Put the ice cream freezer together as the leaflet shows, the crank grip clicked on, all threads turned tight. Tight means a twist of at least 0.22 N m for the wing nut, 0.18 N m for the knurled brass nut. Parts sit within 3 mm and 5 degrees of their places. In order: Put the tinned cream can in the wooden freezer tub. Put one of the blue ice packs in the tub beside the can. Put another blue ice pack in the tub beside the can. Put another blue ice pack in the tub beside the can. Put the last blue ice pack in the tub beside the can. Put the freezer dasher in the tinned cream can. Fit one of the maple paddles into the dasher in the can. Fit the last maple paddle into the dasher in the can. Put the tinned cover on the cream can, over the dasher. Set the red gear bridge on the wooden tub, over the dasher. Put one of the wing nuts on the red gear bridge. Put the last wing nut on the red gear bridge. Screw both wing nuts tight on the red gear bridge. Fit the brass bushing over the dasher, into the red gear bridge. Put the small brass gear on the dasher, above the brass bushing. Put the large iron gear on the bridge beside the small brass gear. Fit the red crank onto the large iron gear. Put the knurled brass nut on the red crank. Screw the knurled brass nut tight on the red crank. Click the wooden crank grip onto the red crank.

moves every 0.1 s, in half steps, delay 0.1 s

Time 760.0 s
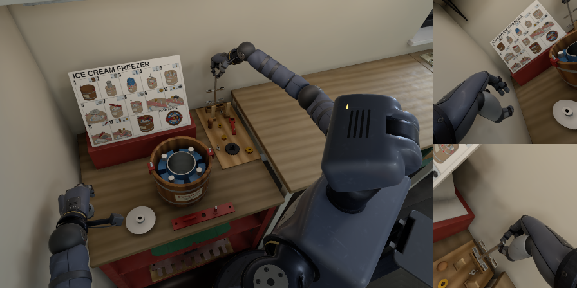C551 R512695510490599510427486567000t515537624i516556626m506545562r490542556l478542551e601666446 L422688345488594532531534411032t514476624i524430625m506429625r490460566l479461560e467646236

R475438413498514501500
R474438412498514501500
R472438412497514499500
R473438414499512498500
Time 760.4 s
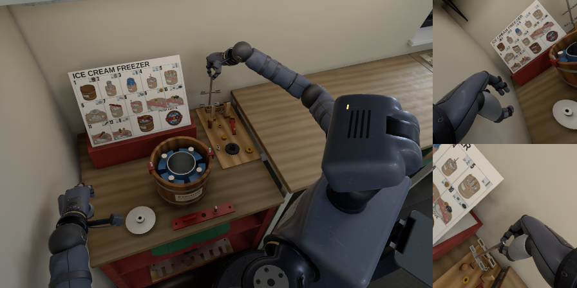C551 R508684493490599511434486574000t515537624i516556626m506545562r490542556l478542551e602665446 L422688345488594532531534411032t514476624i524430625m506429625r490460566l479461560e467646236

R473438414500512500500
R474440412500514500500
R473444408498514501500e453478497
R472452406497514499500
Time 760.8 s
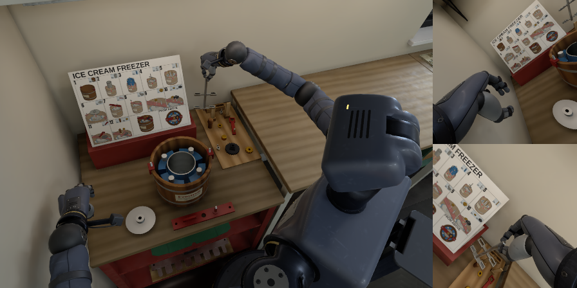C551 R501669472491599512443486581000t515537624i516556626m506545562r490542556l478542551e592661446 L422688345488594532531534411032t514476624i524430625m506429625r490460566l479461560e467646236

R472464404499514498500
R471476400499514498500
R469490396500512500500
R471500396500512500500
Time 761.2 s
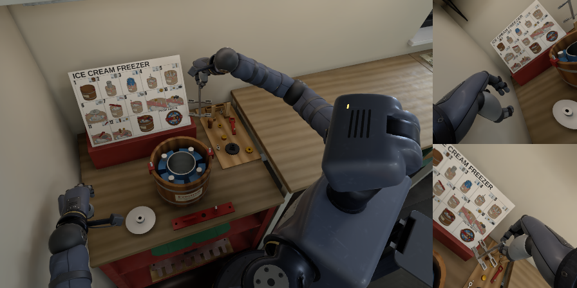C551 R495664451493599512451486586000t515537624i516556626m506545562r490542556l478542551e579659442 L422688345488594532531534411032t514476624i524430625m506429625r490460566l479461560e467645236

R471506396499514498500e433494472
R469508396497514499500e437470475
R469510396498512501500e445436481
R469510396500512500500e449410481
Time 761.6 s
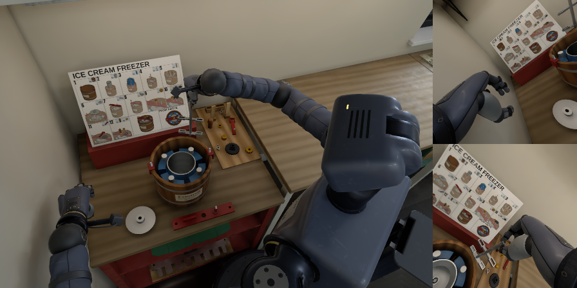C551 R488666428494599513460486591000t515537624i516556626m506545562r490542556l478542551e566653437 L422688345488594532531534411032t514476624i524430625m506429625r490460566l479461560e467646236

R472508398500514500500e444404470 Le500502500
R474510403498514501500e444418460
R480516427498510501500e456444462
R487520454497506499500e470474472
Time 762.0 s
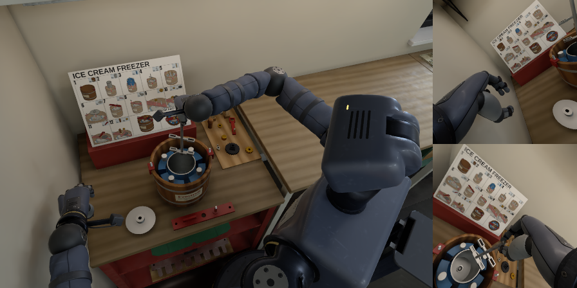C551 R483669409495599514469486594000t516537624i516556626m506545562r490542556l478542551e554636430 L422689345488594532531534411032t514476624i524430625m506429625r490460566l479461560e467646236

R495512479e485490486
Re497496497
R503498501500500500500
hold
